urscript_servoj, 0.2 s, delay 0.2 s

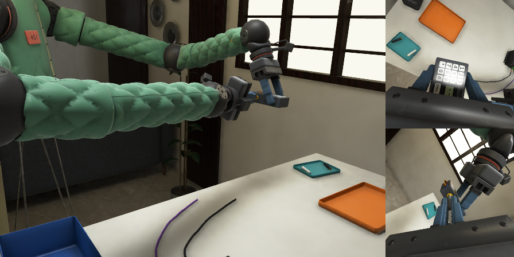R joints 65 62 -79 113 -142 1 -36, 820 -187 1078, 64 76 -12, 31 -11 94, 8. L joints 72 14 -67 84 -116 77 25, 900 -165 1070, 29 -39 -88, -64 -76 12, 65. Torso joints 740. Camera 611 -1188 1283, 4 96 -29, 100 -4 2
servoj([1.1260, 1.0773, -1.3731, 1.9680, -2.4819, 0.0229, -0.6234]) # right
rq_move(236) # right
servoj([1.2591, 0.2407, -1.1716, 1.4642, -2.0161, 1.3423, 0.4425]) # left
rq_move(105) # left
set_torso([0.740])

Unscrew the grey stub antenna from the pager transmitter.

servoj([1.1206, 1.0798, -1.3689, 1.9682, -2.4787, 0.0157, -0.6204]) # right
rq_move(206) # right
servoj([1.2597, 0.2413, -1.1716, 1.4613, -2.0173, 1.3425, 0.4428]) # left
rq_move(128) # left
